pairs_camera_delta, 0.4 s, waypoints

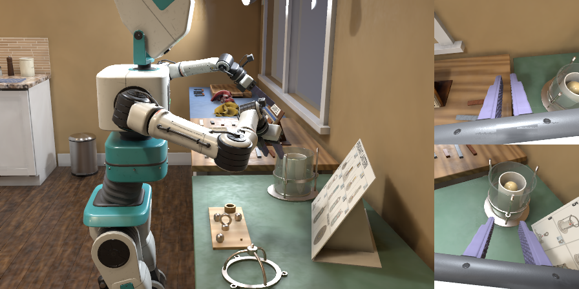R 199 32 1647, 37 51 78, 85 14 -50, 48. L 225 -178 1979, 75 60 29, 14 27 -95, 16. Base. Camera 682, 1 -96 -27

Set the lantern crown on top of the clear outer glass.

R: position x=-33 y=+55 z=-136 rotation rx=-1.2 ry=+0.7 rz=+1.2 | L: rotation rx=+0.1 ry=-0.1 rz=+0.0 | base forward=+0 left=+0 turn_left=+0.0
